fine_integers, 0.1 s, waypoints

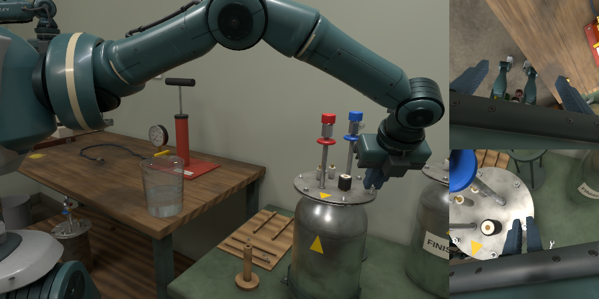R -30 -774 990, 51 -10 -85, -20 -98 0, 9. L 484 27 1175, 0 0 -100, 0 -100 0, 110. Base. Camera -553 -408 1231, 95 -11 -29, -11 -99 0
-2978,-77371,98993,29576,-3035,8342,907,48383,2691,117493,-31414,-2,-3,11000,0,0,0

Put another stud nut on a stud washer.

-2960,-77368,98557,29575,-3038,8348,40,48395,2678,117446,-31414,-2,-3,11000,9,7,-3
